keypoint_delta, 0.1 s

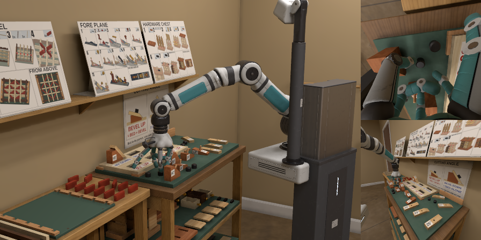R -84 599 1800, 0 100 0, 1 0 100, 52, tips 0 -29 146, 110 -35 131, 21 30 147, -22 30 147, 20 7 93. Base. Camera 1473, 0 22 98, 100 0 0

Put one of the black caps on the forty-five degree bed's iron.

R500501500500499504500499495t500500499i502499498m498497501r502497501l500500501 B500500500
